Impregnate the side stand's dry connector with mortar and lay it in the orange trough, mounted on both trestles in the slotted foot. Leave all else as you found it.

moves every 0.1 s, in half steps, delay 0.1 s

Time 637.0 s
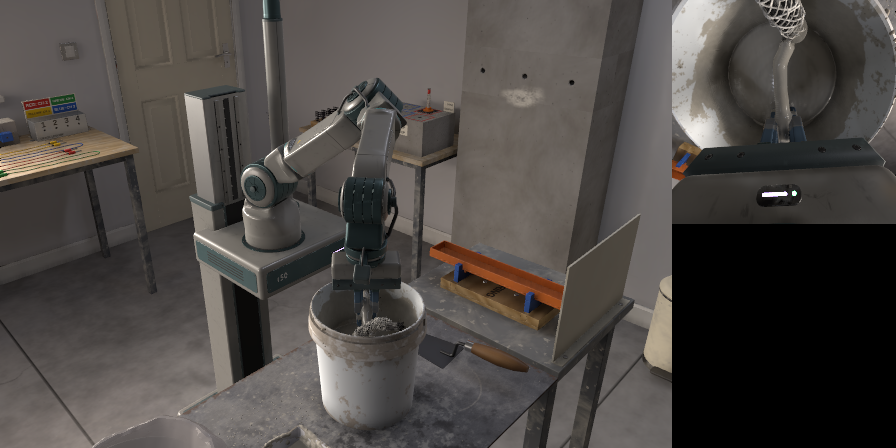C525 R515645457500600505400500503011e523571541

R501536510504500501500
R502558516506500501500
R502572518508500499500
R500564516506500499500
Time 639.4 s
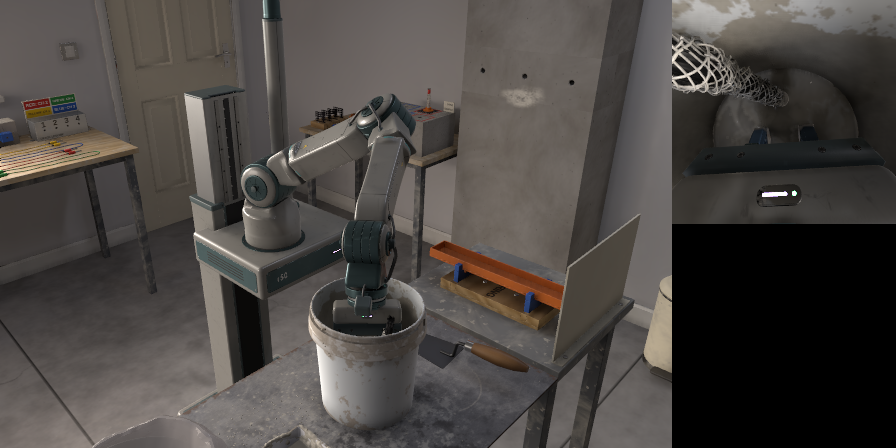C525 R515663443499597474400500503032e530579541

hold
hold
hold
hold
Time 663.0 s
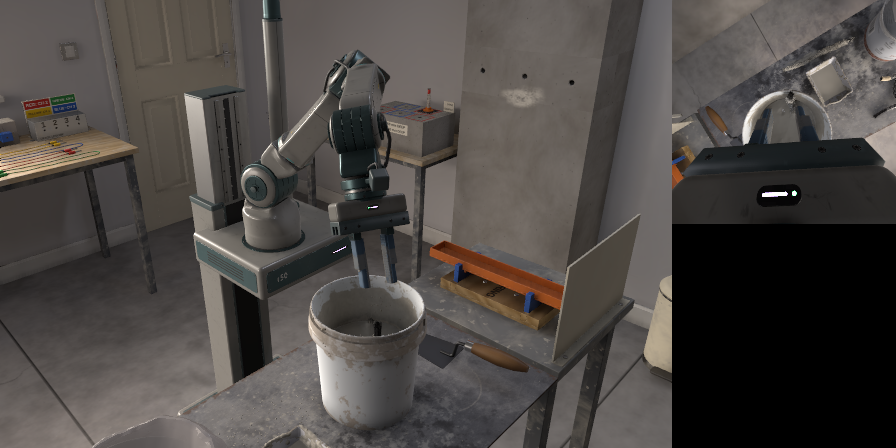C525 R519614438512592462405500469032e515558548

hold
hold
hold
hold
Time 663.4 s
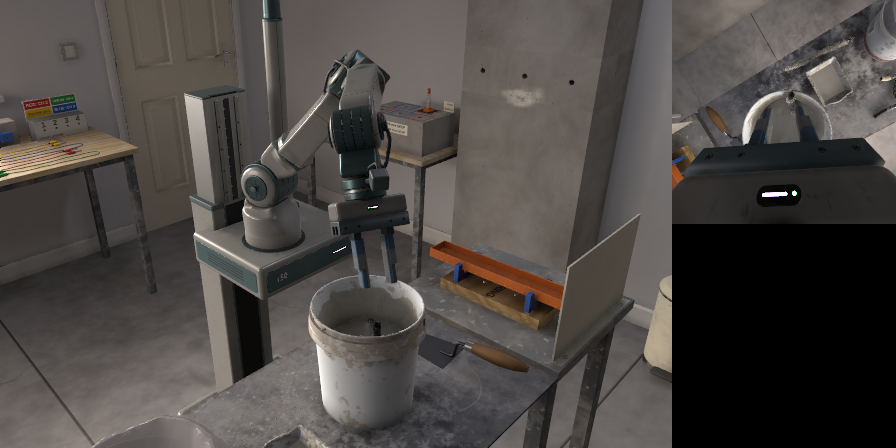C525 R519614438512592462405500469032e515558548

hold
hold
hold
hold
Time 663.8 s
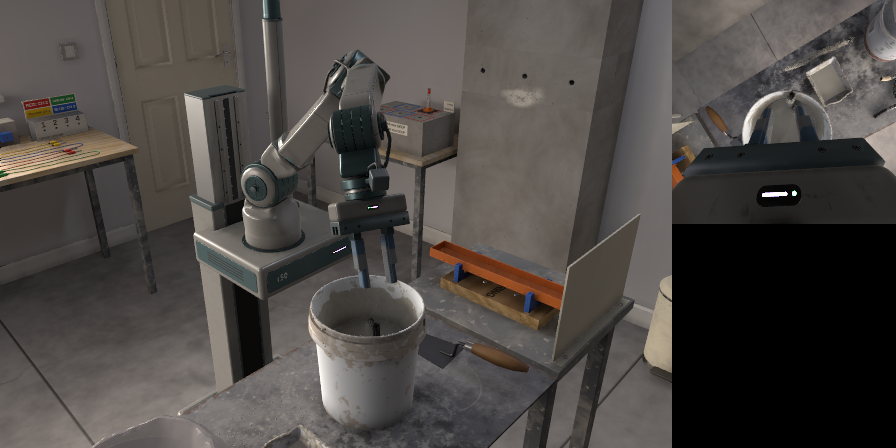C525 R519614438512592462405500469032e515558548

hold
hold
hold
hold
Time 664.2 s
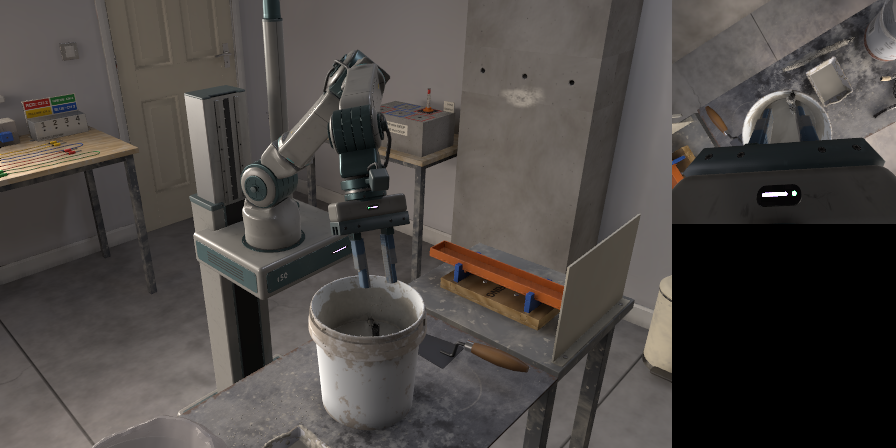C525 R519614438512592462405500469032e515558548

hold
hold
hold
hold
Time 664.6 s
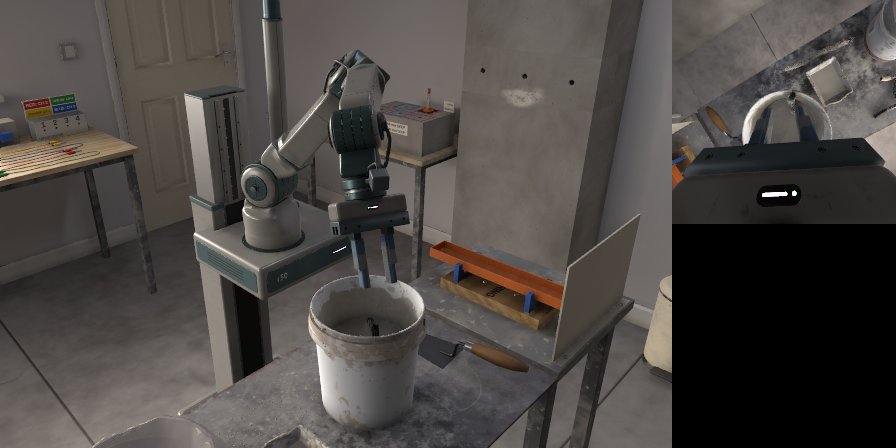C525 R519614438512592462405500469032e515558548

hold
hold
hold
hold
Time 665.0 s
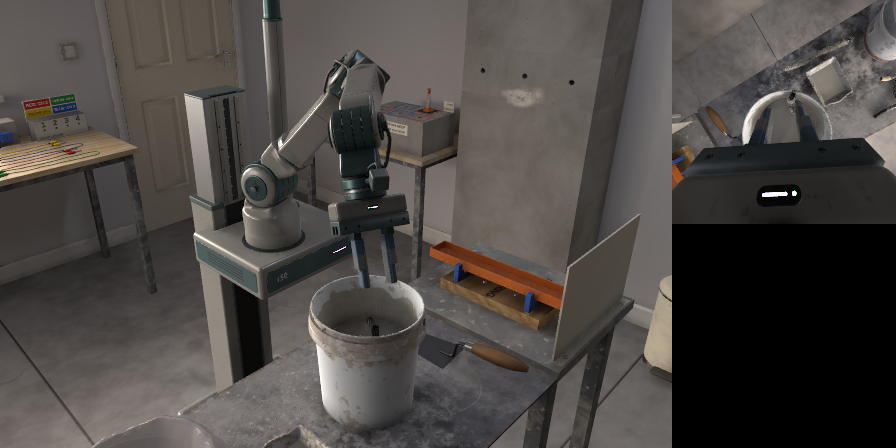C525 R519614438512592462405500469032e515558548

hold
hold
hold
hold
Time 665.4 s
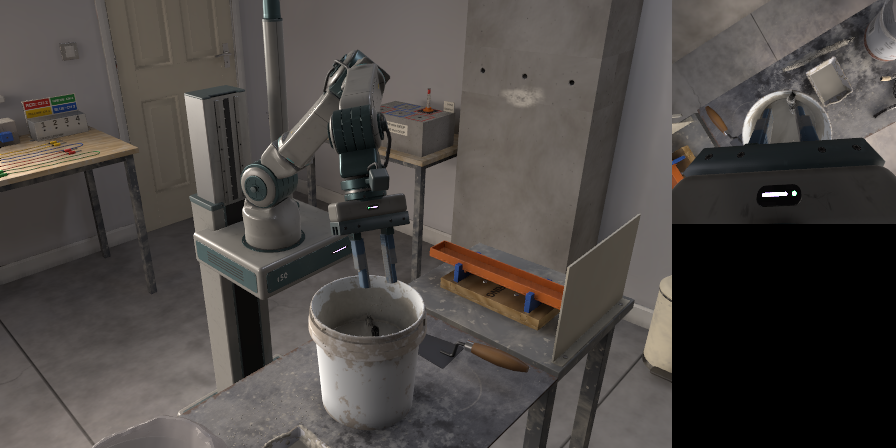C525 R519614438512592462405500469032e515558548

hold
hold
hold
hold
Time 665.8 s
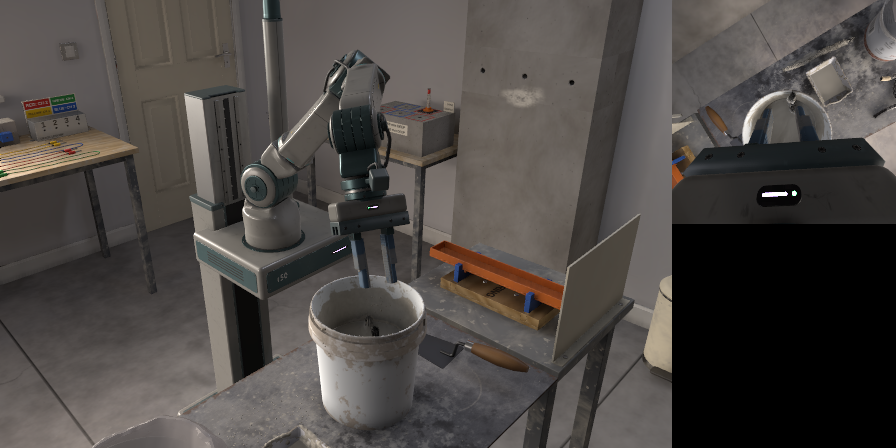C525 R519614438512592462405500469032e515558548

hold
hold
hold
hold
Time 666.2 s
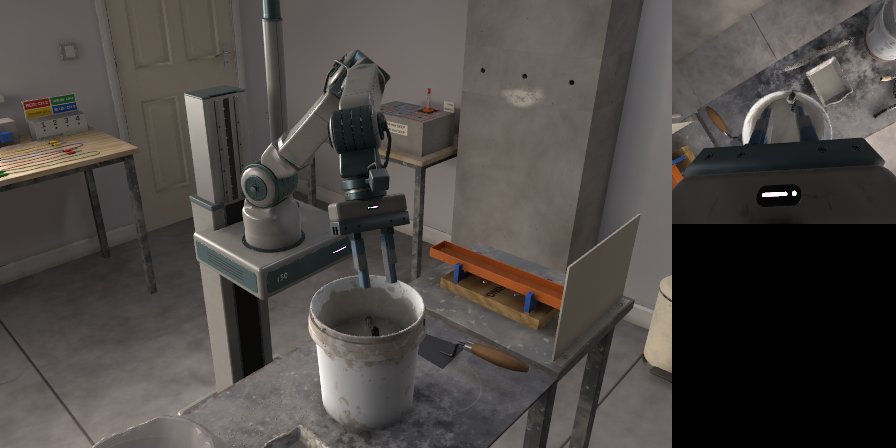C525 R519614438512592462405500469032e515558548

hold
hold
hold
hold
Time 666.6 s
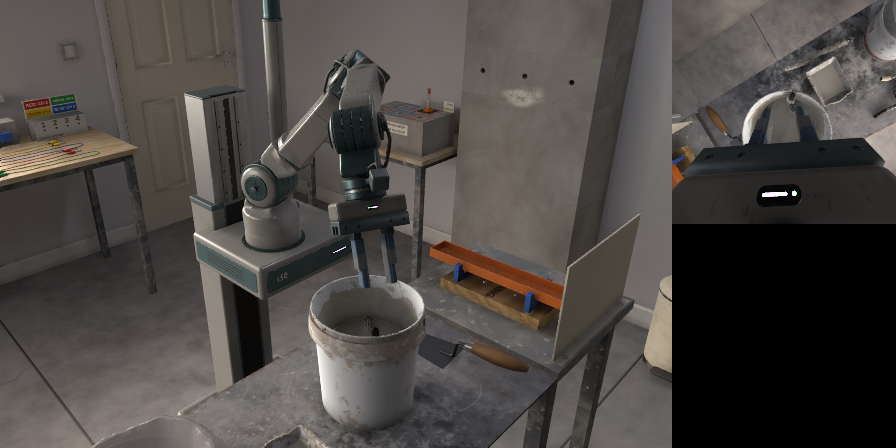C525 R519614438512592462405500469032e515558548

hold
hold
hold
hold
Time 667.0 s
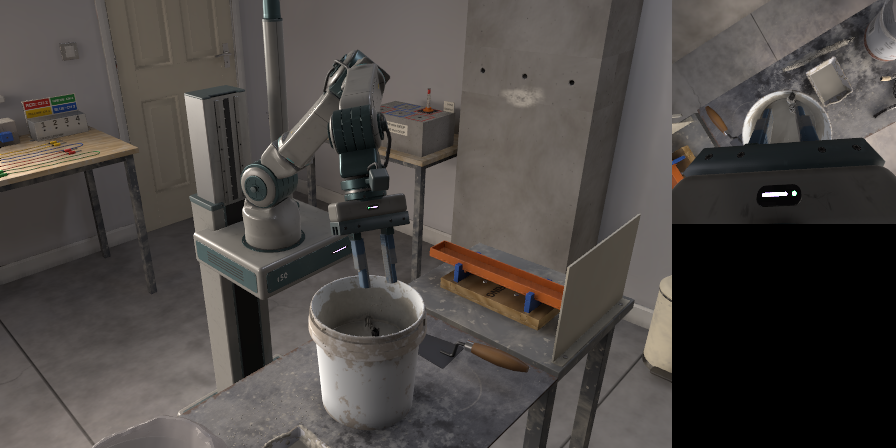C525 R519614438512592462405500469032e515558548

hold
hold
hold
R498512498504504501496
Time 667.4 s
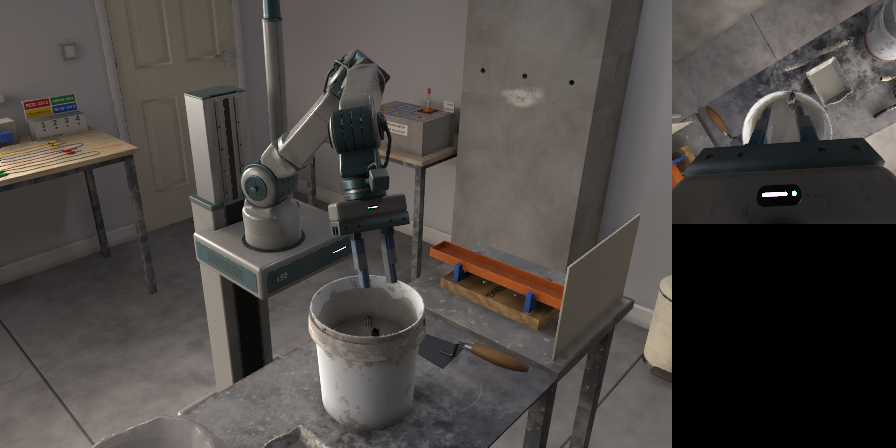C525 R519614438512592462405500469032e515558548

R495524495512510502500
R494538489521516503500
R492546487525518505500
R492550487525520507500
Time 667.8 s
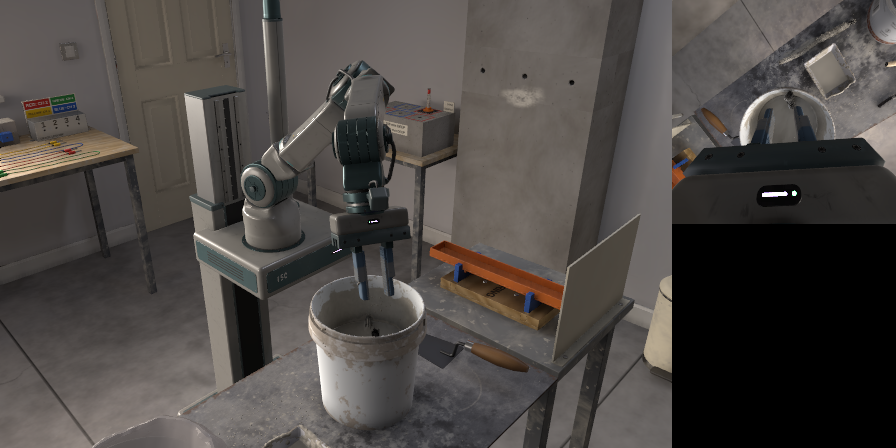C525 R518622436507596473402501479028e516565540

R492550487525520505500
R496552488517514504500
R496552488508506503500
R501550492
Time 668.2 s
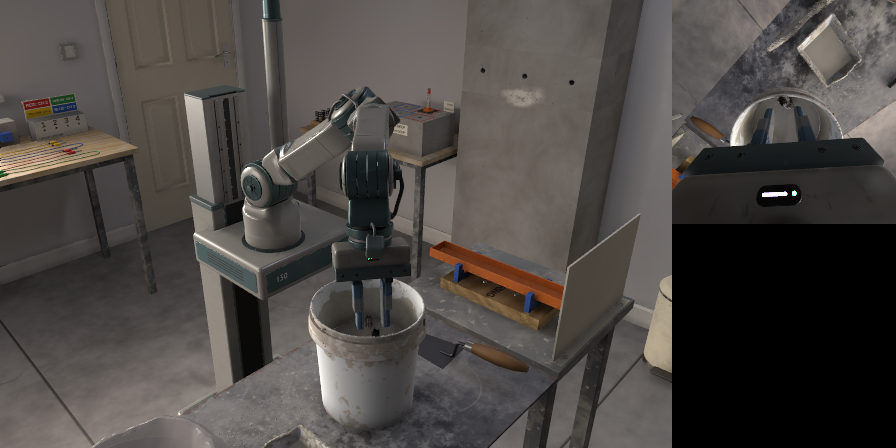C525 R517633434501599486401500490028e517575530

R501546492
R499536496
R502522498
R502510500
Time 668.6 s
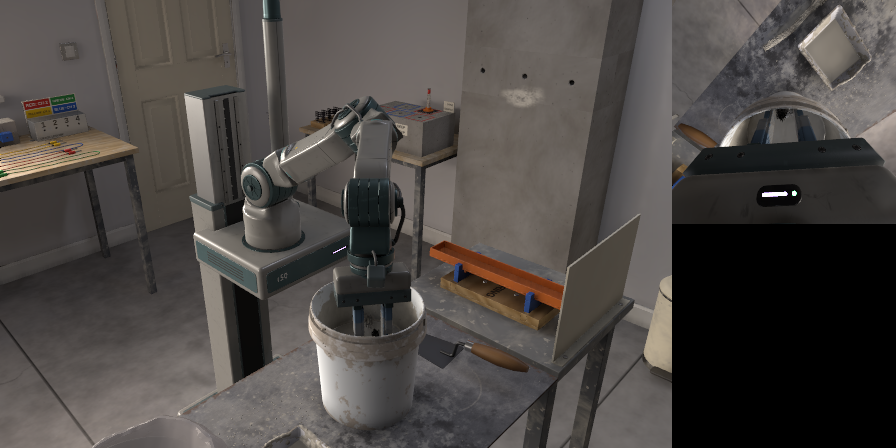C525 R517641432501599486401500490028e518578529

hold
hold
hold
R498500500502500500472
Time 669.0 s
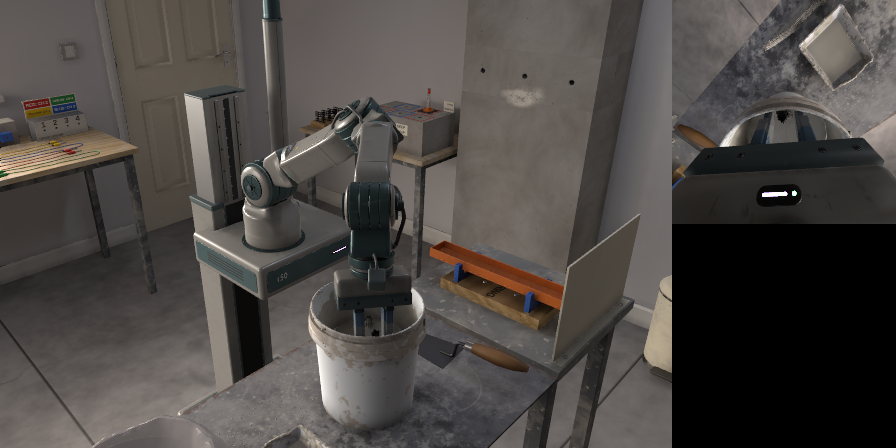C525 R517641432501599486401500490028e518578529

hold
R500500500
hold
hold
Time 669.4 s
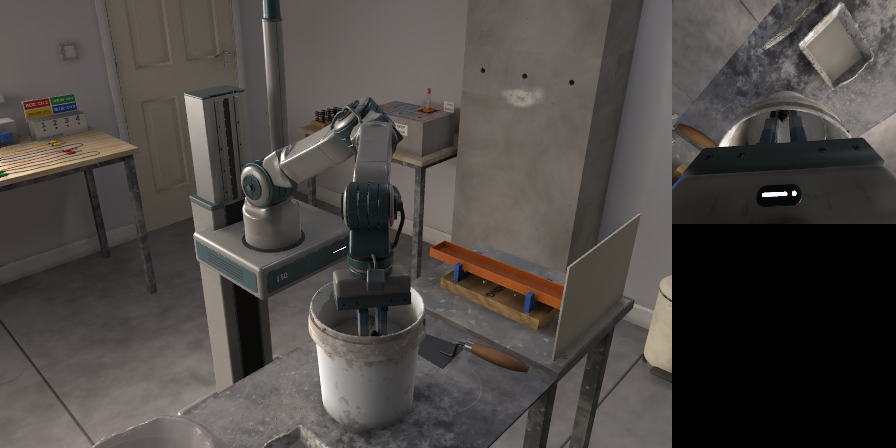C525 R517641433501599487401500490013e518578528

hold
R500498500
R500490502
R499478504
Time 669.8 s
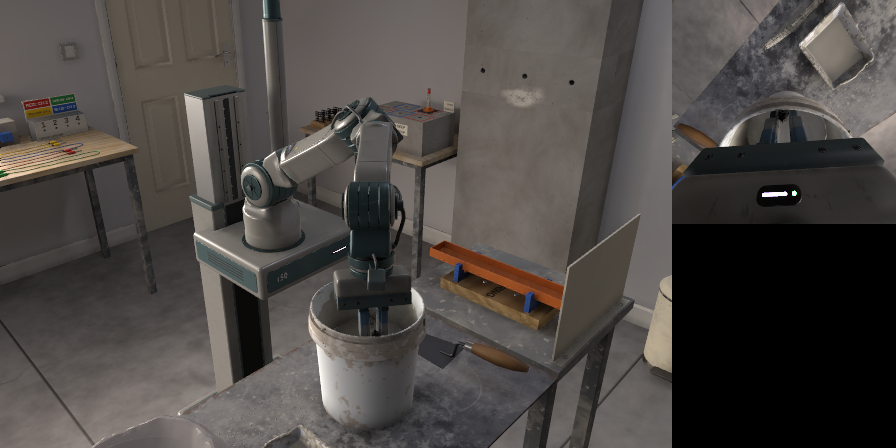C525 R517640433501599487401500490013e518578529

R497462508
R498448514500502500500
R498442518500504500500
R495444523502506500500
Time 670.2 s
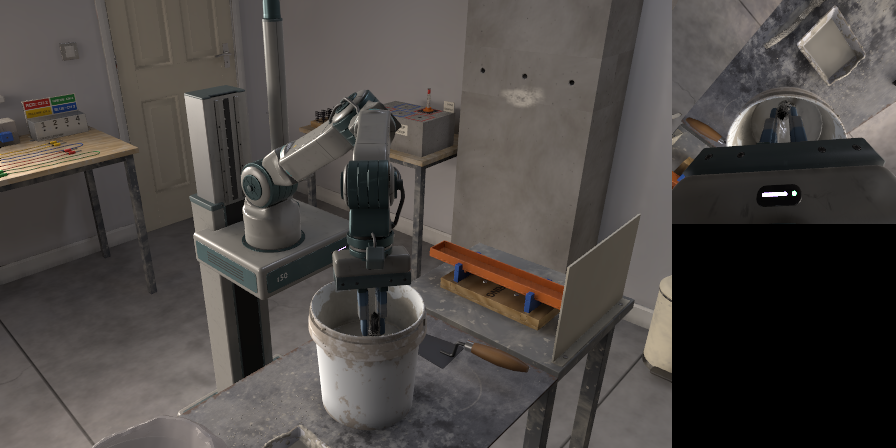C525 R516630435501599486400500491013e517573531

R494448527504508499500
R494452531504510499500
R494456533504512501500
R494460531506512501500
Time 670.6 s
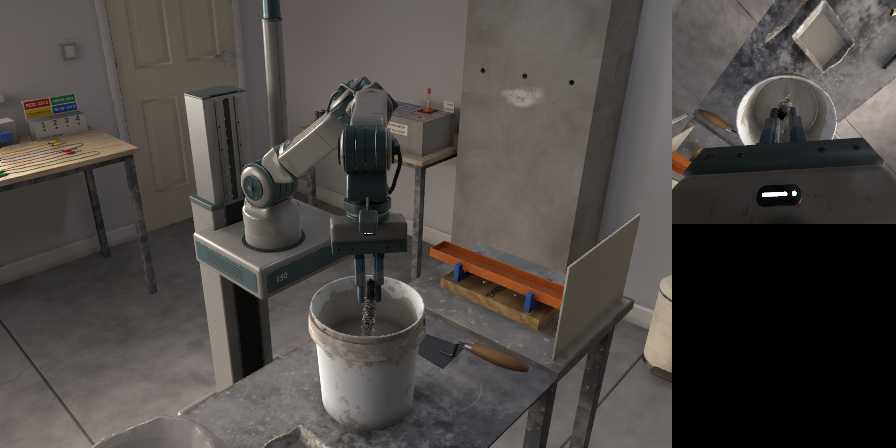C525 R515620442500599489400500498013e516568536

R495468523504510499500
R496480513504506499500
R499490506
hold
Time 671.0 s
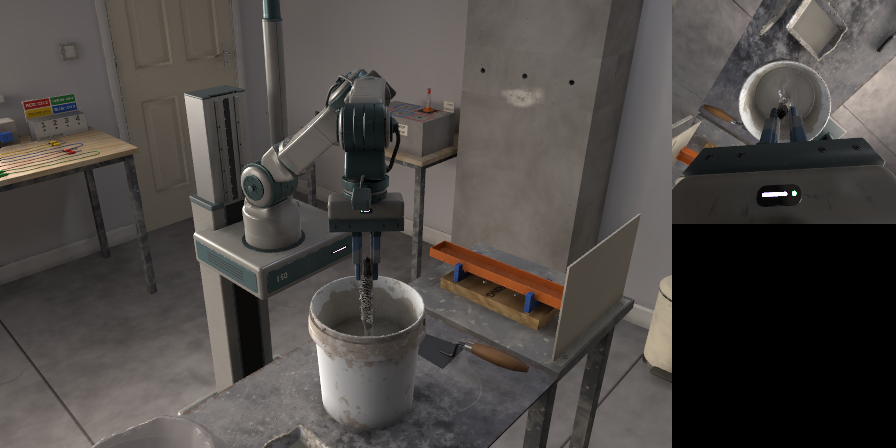C525 R515615445500600492400500503013e515566538

R500500500
hold
hold
hold
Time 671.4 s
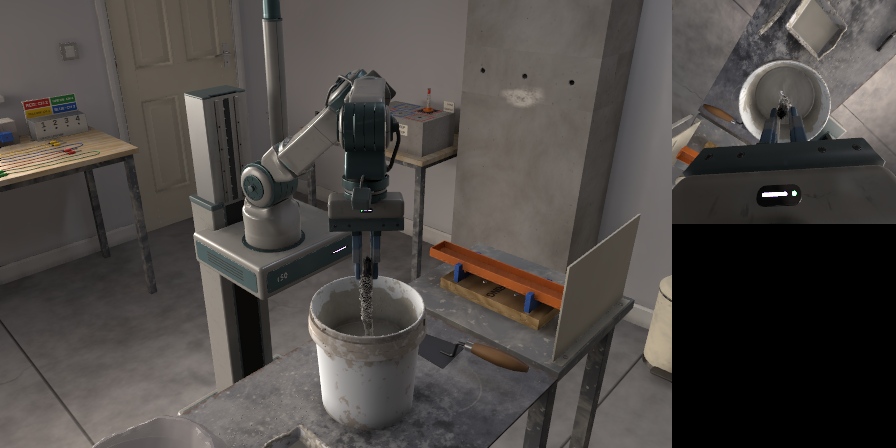C525 R515615445500600492400500503013e515566538

R493502509
R484504518
R474504532502500500500
R465506541
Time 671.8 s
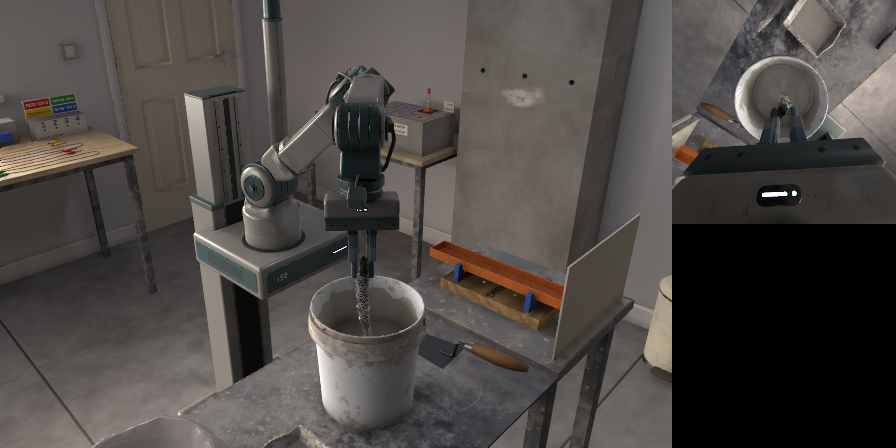C525 R512616449500600492400500503013e515563541

R460508548504500501500
R457510552504500501500
R456508550e497476541
R462506549502500500500
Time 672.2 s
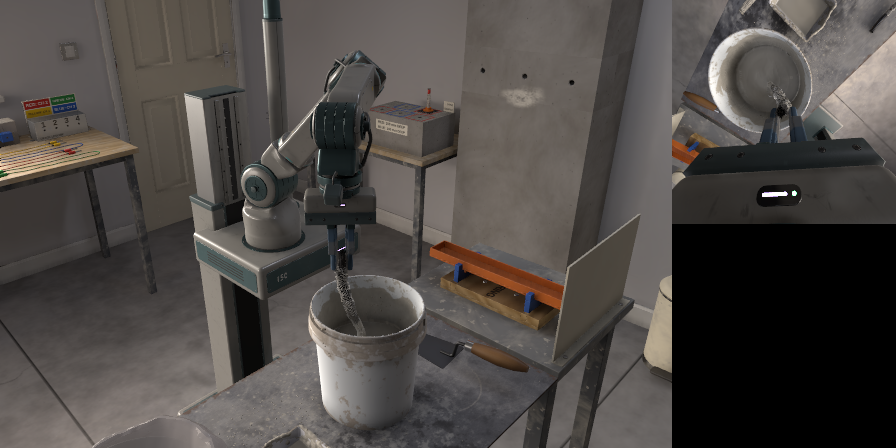C525 R503617460500600494400500503013e515557550

R482500549
R504496546
R528490541
R545488536
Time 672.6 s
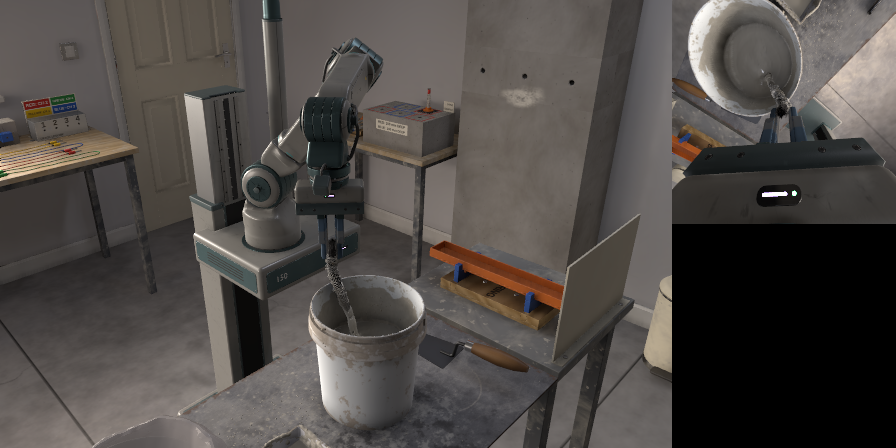C525 R503617469500600494400500503013e515553560

R556484527
R561482518502500500500
R562480508
R563476500
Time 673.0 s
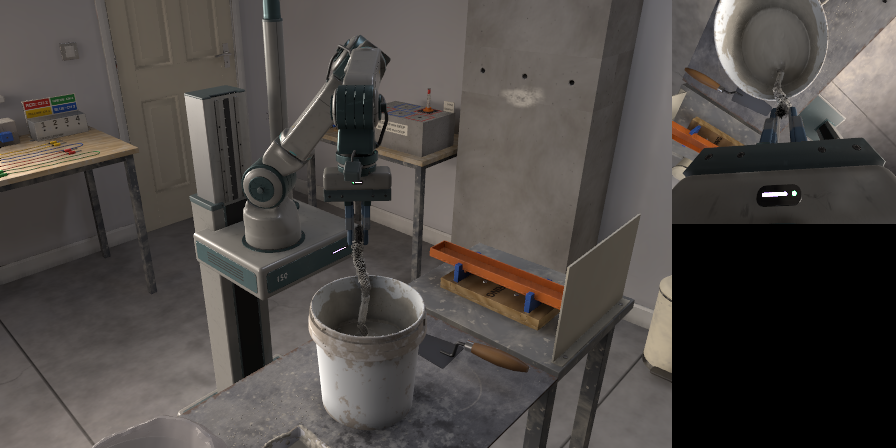C525 R516613473500600495400500504012e517554564

R561474492
R560474482
R555472474
R551470473
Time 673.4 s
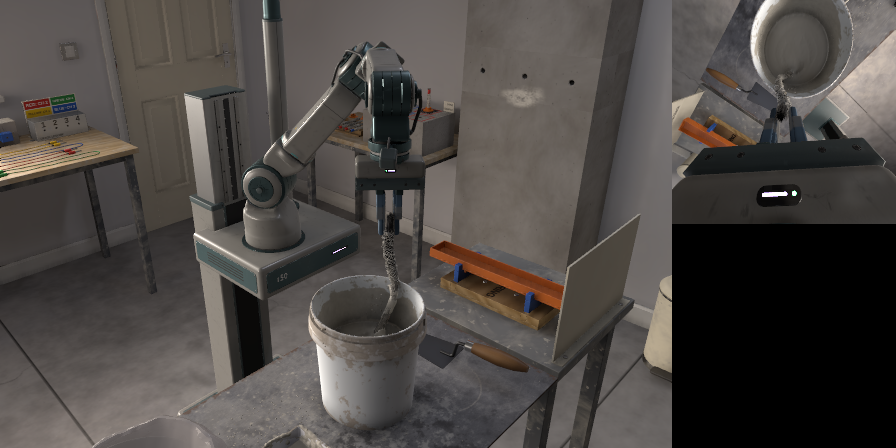C525 R528607470499600495400500503012e520558560

R537466475
R524464483
R502466502
R481474521
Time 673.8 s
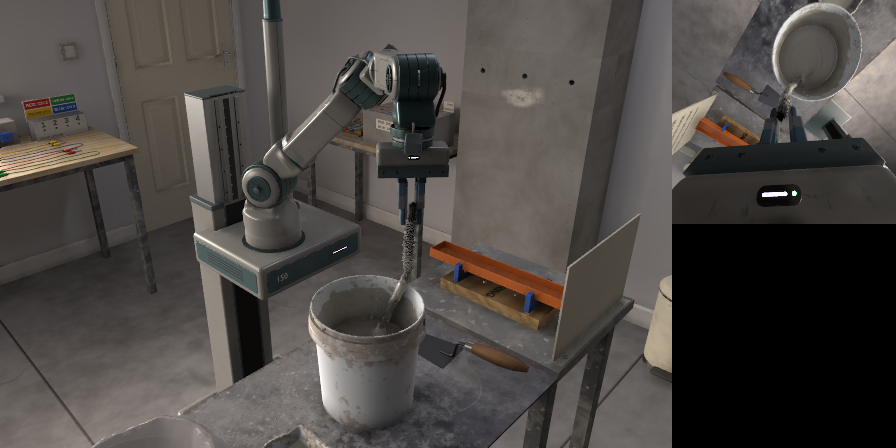C525 R534600467500600495400500503012e520559555

R460482534
R448488535
R441492530
R438492522
